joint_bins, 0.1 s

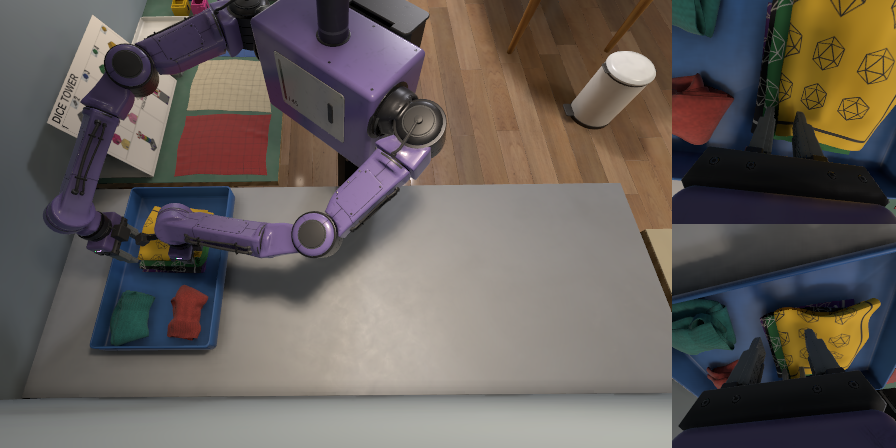R joints 94 20 56 49 -32 -84 -86, 633 -201 877, -9 10 -99, -75 -66 0, 57. L joints 67 -1 94 60 41 83 -11, 547 -103 828, 15 -17 -98, -76 -65 0, 27. Torso joints 778. Base. Camera 519 434 1757, -30 -29 -91, -67 75 -1

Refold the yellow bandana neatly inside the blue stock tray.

128 128 128 128 128 128 128 154 128 128 128 128 128 128 129 61 128 128 128 128
